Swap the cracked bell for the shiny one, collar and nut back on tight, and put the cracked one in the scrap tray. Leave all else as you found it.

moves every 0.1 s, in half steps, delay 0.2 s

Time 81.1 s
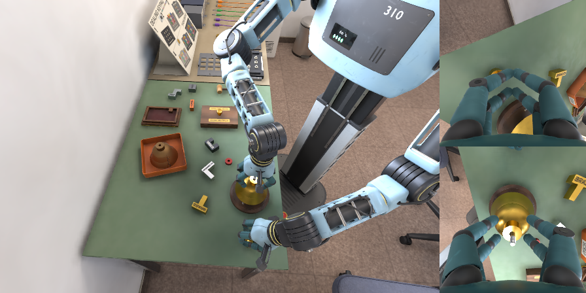C556 R526658324500600500401500511040t518472631i519528631m481526631r481473631e509594399 L520676287455588514421454540000t519507630i519494630m481493631r481506631e615619308

hold
hold
Rt500501499i500499500
hold
R501500503
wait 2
R498480504
R498458504
R497428505497502501500e479472503
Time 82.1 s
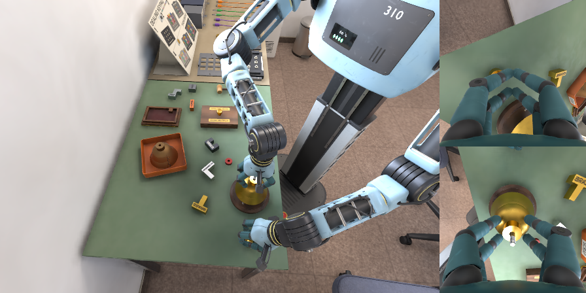C556 R526657324500600500401500511035t518474631i519526631m481525631r481475631e509594399 L520676287455588514421454540000t519507630i519494630m481493631r481506631e615619308

R496408512495504502500
R482410536486514506500
R467426562476526513500
R453452586467536517500 Lt500497499i500504498
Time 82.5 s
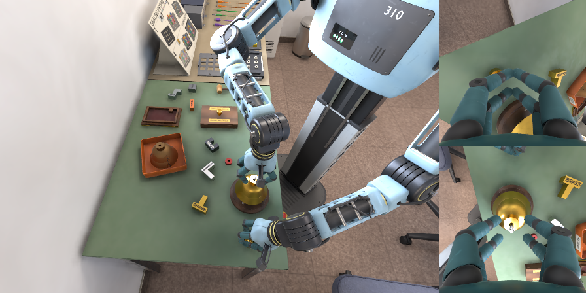C556 R525645326499600496401499514035t518474631i519526631m481525631r481475631e505590402 L520676287455588514421454540000t519507630i519494630m481493631r481506631e615619308

R447476599462540519500
R445494602458540517500
R447508603457540514500e490498665
R449532598456538512500e506496664 Li500504499
